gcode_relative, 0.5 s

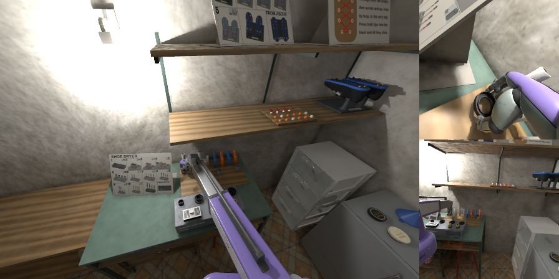R 782 396 51, 0 0 -100, 70 71 0, 52, tips 15 13 122, 24 79 123, 7 80 123, -8 29 69, -16 30 60. Base. Camera 44 175 922, 80 2 -60, 3 -100 0

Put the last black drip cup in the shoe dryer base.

G91 G1 X-51.8 Y-7.5 Z22.8 A0.1 B0.1 C7.0 S49.8
M100 (thumb) -0.1 -3.1 1.2
M100 (middle) 0.0 1.0 0.1
M100 (ring) -0.3 1.8 4.7
M100 (little) -1.1 1.7 6.2
